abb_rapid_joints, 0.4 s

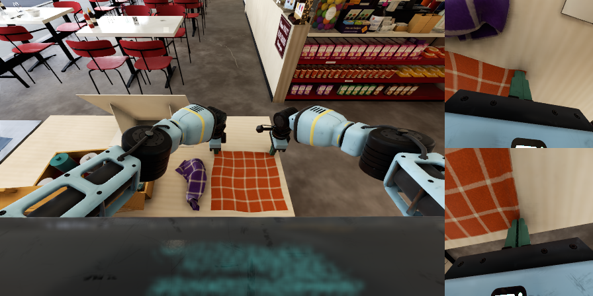R joints 82 25 -98 55 85 -67 -57, 564 -236 14, -1 1 -100, 100 -1 -1, 2. L joints 83 -10 -111 23 -81 67 -55, 571 28 13, 1 0 -100, 100 0 1, 0. Torso joints 505. Base. Head 0 52. Camera 105 0 624, 62 0 -78, 0 -100 0
T_ROB_R: MoveAbsJ [81.7,24.9,-97.7,55.2,85.1,-67.4,-56.9], vmax, fine, tool0;
T_ROB_R: g_MoveTo 1.9;
T_ROB_L: MoveAbsJ [82.6,-10.3,-111.0,23.0,-81.2,66.5,-55.1], vmax, fine, tool0;
T_ROB_L: g_MoveTo 0.0;
Set_torso [505.1];
Set_base [0.0,0.0,0.0];
Set_head [-0.1,51.5];

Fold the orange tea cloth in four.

T_ROB_R: MoveAbsJ [81.6,24.9,-97.7,55.0,85.1,-67.3,-57.1], vmax, fine, tool0;
T_ROB_L: MoveAbsJ [83.2,-9.6,-111.1,24.6,-81.4,66.5,-54.2], vmax, fine, tool0;
T_ROB_L: g_MoveTo 1.2;
Set_head [-0.3,51.5];
